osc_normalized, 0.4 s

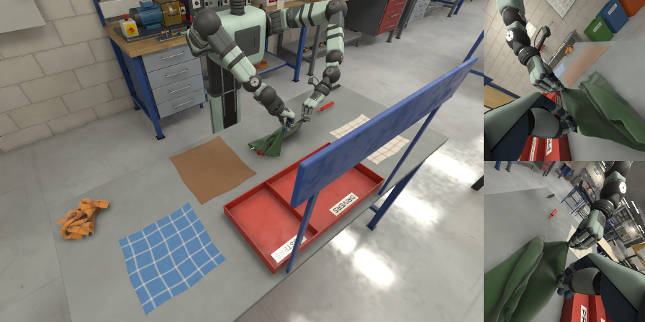R 515 -98 128, 0 -1 -100, 24 97 -1, 0, tips 12 43 104, 15 51 106, 3 34 103, -11 38 102. L 517 26 125, 3 -18 -98, -16 97 -18, 0, tips 13 -35 105, 16 -46 106, 2 -38 106, -10 -39 103. Base. Camera 1077 -709 770, -57 40 -72, 59 81 -1

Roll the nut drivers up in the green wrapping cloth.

[-0.002, 0.005, 0.007, 0.000, 0.000, 0.000, 1.00, 0.000, 0.000, 0.000, 0.000, 0.000, 0.000, 0.000, 0.000, 0.000, 0.000, 0.000, 0.000, -0.001, -0.002, 0.009, 0.000, 0.000, 0.000, 0.99, 0.000, 0.000, 0.000, 0.000, 0.000, 0.000, 0.000, 0.000, 0.000, 0.000, 0.000, 0.000, 0.000, 0.000, 0.000]
